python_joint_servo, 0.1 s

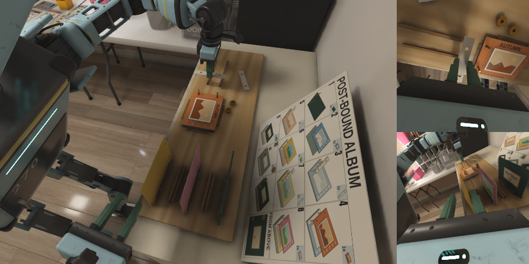R joints 103 66 -75 134 -54 25 -36, 402 -77 989, 11 96 -25, 98 -15 -15, 34. L joints 142 74 -107 101 -84 92 -156, 478 452 908, -1 0 -100, -5 -100 0, 19. Torso joints 338. Camera 589 -180 1436, -15 56 -81, 98 21 -4
right.servo_j([1.805, 1.161, -1.314, 2.339, -0.941, 0.435, -0.625])
right.gripper.move(0.034)
left.servo_j([2.480, 1.286, -1.865, 1.763, -1.459, 1.608, -2.723])
left.gripper.move(0.019)
torso.move(0.338)

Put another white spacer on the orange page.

right.servo_j([1.565, 1.129, -1.225, 2.293, -0.862, 0.434, -0.999])
left.servo_j([2.479, 1.285, -1.863, 1.760, -1.459, 1.608, -2.733])
left.gripper.move(0.000)
